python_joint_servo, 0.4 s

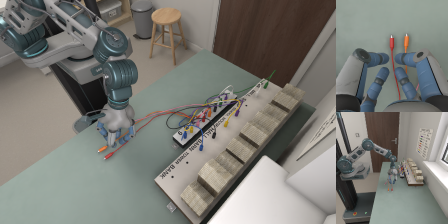R joints 99 -115 48 84 31 53 -136, 462 -169 815, -5 -34 -94, -61 76 -24, 23, tips 0 -21 157, 21 0 157, 0 21 158, -21 0 157. Torso joints 554. Camera 841 -270 1404, -43 41 -80, 74 68 -5
arm.servo_j([1.736, -2.007, 0.831, 1.460, 0.542, 0.926, -2.367])
arm.gripper.move(0.023)
arm.move_thumb(0.000, -0.021, 0.157)
arm.move_index(0.021, 0.000, 0.157)
arm.move_middle(0.000, 0.021, 0.158)
arm.move_ring(-0.021, 0.000, 0.157)
torso.move(0.554)

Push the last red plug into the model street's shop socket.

arm.servo_j([1.753, -1.988, 0.847, 1.473, 0.522, 0.888, -2.376])
arm.move_thumb(0.000, -0.022, 0.158)
arm.move_index(0.022, 0.000, 0.157)
